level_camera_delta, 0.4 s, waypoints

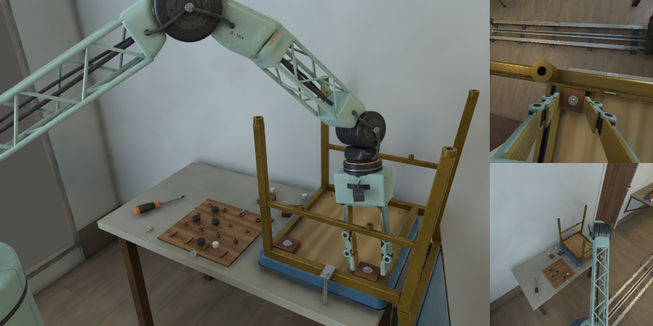R 273 680 784, 7 97 -23, -84 19 51, 62. Base. Camera 803, -2 44 90, 100 6 0

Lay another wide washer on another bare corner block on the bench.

R483459530499488503470 B500500500
